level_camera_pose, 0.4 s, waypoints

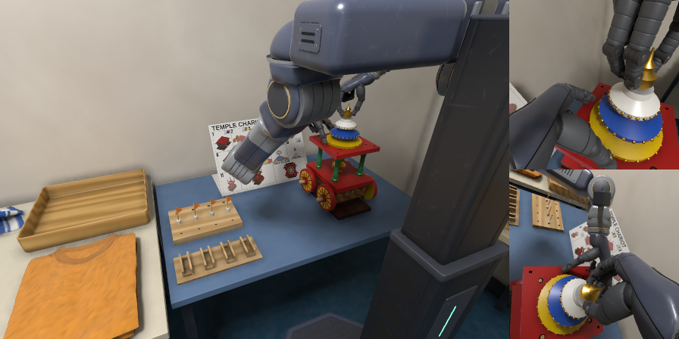R 321 303 929, 1 100 0, -96 1 29, 22, tips 14 29 124, 24 67 126, 5 64 125, -10 42 56, -22 42 51. L 271 400 954, 60 76 -24, -45 8 -89, 96, tips 16 11 122, 24 -103 125, 6 -106 125, -10 -40 66, -22 -39 60. Base. Camera 625, -1 49 87, 100 2 0
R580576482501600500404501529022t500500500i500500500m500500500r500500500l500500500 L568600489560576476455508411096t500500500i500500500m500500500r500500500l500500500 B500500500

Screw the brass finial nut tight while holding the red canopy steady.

R580576482500600500441501581007t503516496i498490498m501495498r499501499 L568602488559577475454506411085t496497500i500497498m498502501l500501500 B500499500
